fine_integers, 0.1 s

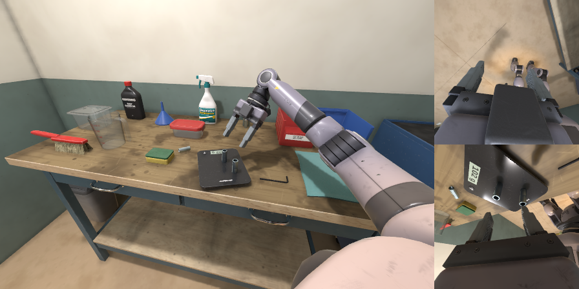R 530 -368 1027, 6 54 -84, -94 -26 -23, 62. L 484 369 1061, 0 0 -100, 0 -100 0, 94. Camera 135 -48 1290, 74 -46 -49, -53 -85 0
53007,-36770,102673,-21296,15182,3754,6173,48436,36922,106092,31412,6,-10,9400

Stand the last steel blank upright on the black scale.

57415,-34705,102769,-23915,13233,561,6783,48414,36930,106102,31406,9,-10,9400
